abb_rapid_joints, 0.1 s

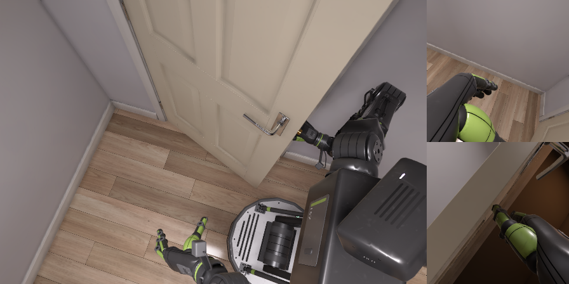R joints -45 59 -40 91 78 85 -24, 179 -425 775, 78 -16 -60, 60 -9 80, 0, tips 60 98 80, 23 81 105, 5 84 111, -13 78 106, -31 68 91. L joints 80 47 -52 139 65 -98 135, 406 88 1175, 24 -69 -69, -81 -54 25, 96, tips 15 12 123, 21 -106 124, 4 -106 125, -13 -107 122, -28 -104 102. Torso joints 464. Camera 316 104 1940, 10 -32 -94, -95 -30 0
T_ROB_R: MoveAbsJ [-45.5,58.8,-40.3,91.2,78.2,85.3,-23.9], vmax, fine, tool0;
T_ROB_R: g_MoveTo 0.0;
T_ROB_R: Set_thumb [60.1,97.6,80.0];
T_ROB_R: Set_index [23.1,80.6,104.6];
T_ROB_R: Set_middle [4.5,84.2,110.9];
T_ROB_R: Set_ring [-13.1,78.1,105.7];
T_ROB_R: Set_little [-31.2,68.5,91.4];
T_ROB_L: MoveAbsJ [79.9,46.5,-51.7,139.0,65.1,-98.1,135.3], vmax, fine, tool0;
T_ROB_L: g_MoveTo 96.0;
T_ROB_L: Set_thumb [15.0,12.0,123.1];
T_ROB_L: Set_index [21.1,-105.6,124.2];
T_ROB_L: Set_middle [4.0,-106.2,125.3];
T_ROB_L: Set_ring [-12.6,-106.9,121.5];
T_ROB_L: Set_little [-28.2,-104.4,102.2];
Set_torso [464.4];

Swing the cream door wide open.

T_ROB_R: MoveAbsJ [-42.6,56.5,-42.7,97.2,78.1,81.9,-31.1], vmax, fine, tool0;
T_ROB_R: Set_thumb [66.1,94.7,79.0];
T_ROB_R: Set_index [23.1,80.1,104.6];
T_ROB_R: Set_middle [4.5,84.0,110.8];
T_ROB_R: Set_ring [-13.3,78.3,106.2];
T_ROB_R: Set_little [-31.8,68.9,92.0];
T_ROB_L: MoveAbsJ [79.9,46.3,-51.9,139.0,65.0,-98.2,135.4], vmax, fine, tool0;
